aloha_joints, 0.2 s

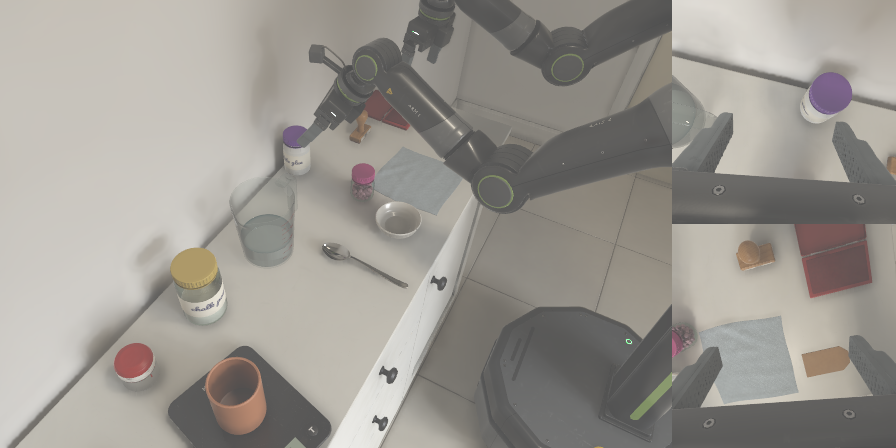R joints 50 -11 75 -5 -114 26, 626 -51 1012, 15 1 -99, -16 -99 -4, 110. L joints 42 5 75 -3 -82 -162, 730 211 989, 57 8 -82, 16 -99 1, 86. Torso joints 796. Camera 265 950 1664, 33 -59 -74, -87 -50 1
[0.742, 0.084, 1.310, -0.045, -1.430, -2.833, 0.78, 0.866, -0.199, 1.309, -0.094, -1.987, 0.457, 1.00, 0.796]

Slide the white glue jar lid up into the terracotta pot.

[0.815, 0.026, 1.137, -0.077, -1.308, -2.851, 0.78, 0.866, -0.199, 1.309, -0.093, -1.987, 0.457, 1.00, 0.796]
